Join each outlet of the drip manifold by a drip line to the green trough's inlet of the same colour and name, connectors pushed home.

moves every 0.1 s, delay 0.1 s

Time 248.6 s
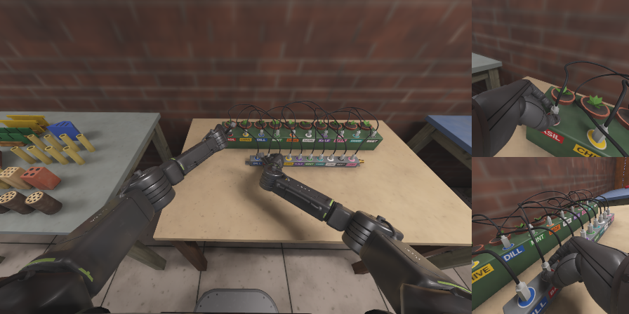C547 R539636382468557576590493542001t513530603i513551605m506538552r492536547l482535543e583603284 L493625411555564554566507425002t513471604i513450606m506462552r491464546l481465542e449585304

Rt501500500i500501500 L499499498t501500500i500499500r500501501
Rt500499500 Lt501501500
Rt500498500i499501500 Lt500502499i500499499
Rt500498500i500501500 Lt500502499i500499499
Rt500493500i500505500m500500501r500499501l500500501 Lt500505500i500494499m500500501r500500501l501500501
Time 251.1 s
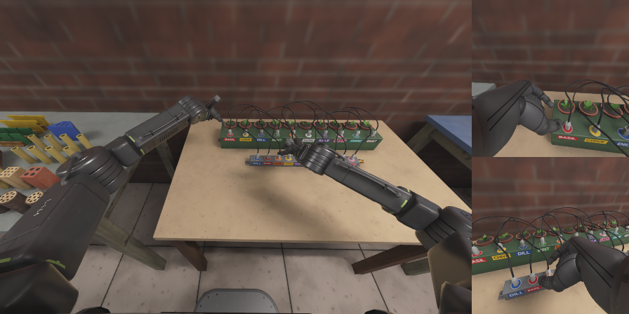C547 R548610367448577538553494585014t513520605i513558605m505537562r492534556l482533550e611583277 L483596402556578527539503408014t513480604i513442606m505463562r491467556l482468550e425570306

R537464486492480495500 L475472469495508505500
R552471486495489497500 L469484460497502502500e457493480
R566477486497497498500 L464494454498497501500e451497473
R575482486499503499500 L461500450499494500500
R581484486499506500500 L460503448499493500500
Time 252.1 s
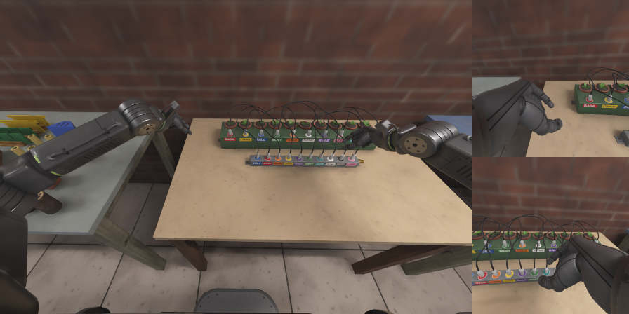C547 R602592357449582526545500589014t513520605i513558605m505537562r492534556l482533550e630555250 L456589367552582525543500410014t513480604i513442606m505463562r491467556l482468550e389564282

R562490490501507500500 L471502462500494500500
R546492492 L478502472499496500500
R529495494500503500500 L485501482499497500500
R515497497
hold
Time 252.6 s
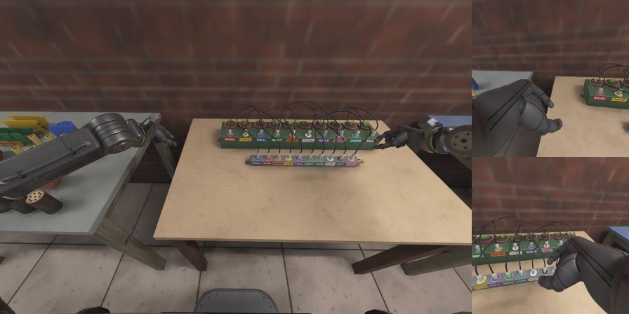C547 R620590354450582529551500586014t513520605i513558605m505537562r492534556l482533550e631552246 L447589357550582528548500413014t513480604i513442606m505463562r491467556l482468550e382562272

hold
hold
hold
hold
hold
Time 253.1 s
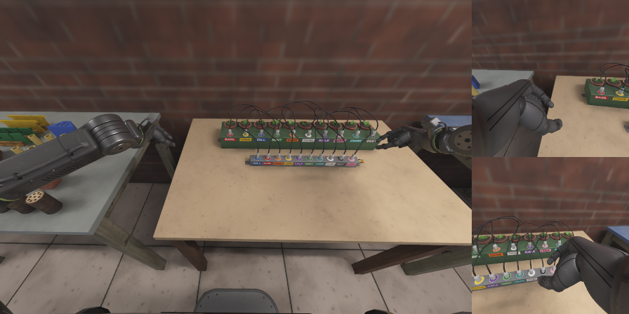C547 R621590354450582529551500586014t513520605i513558605m505537562r492534556l482533550e631552246 L447589356550582528549500413014t513480604i513442606m505463562r491467556l482468550e382562271

hold
hold
hold
hold
hold
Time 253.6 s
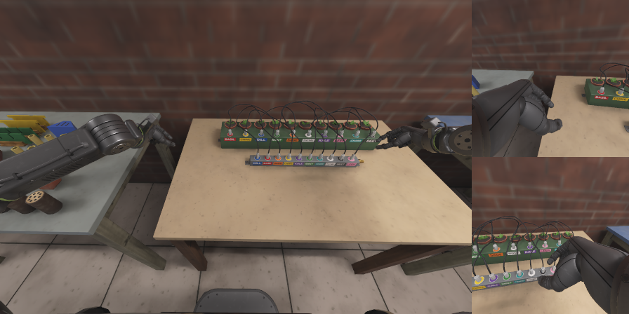C547 R621590354450582529551500586014t513520605i513558605m505537562r492534556l482533550e631552246 L447589356550582528549500413014t513480604i513442606m505463562r491467556l482468550e382562271

done
